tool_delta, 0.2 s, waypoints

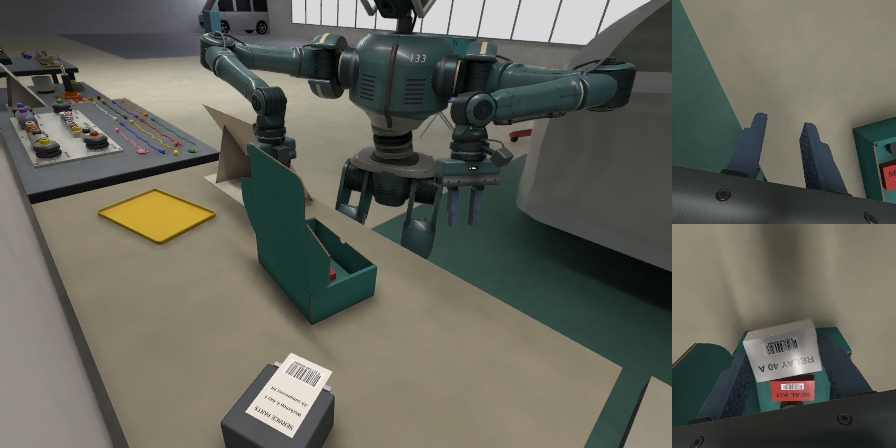R -142 388 821, 1 100 -6, 71 4 70, 59. L 261 351 622, 4 97 -23, -99 2 -12, 32. Base. Camera 554, 2 51 86, 100 -3 0

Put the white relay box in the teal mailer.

R452501509499501507497 L500500500 B500500500
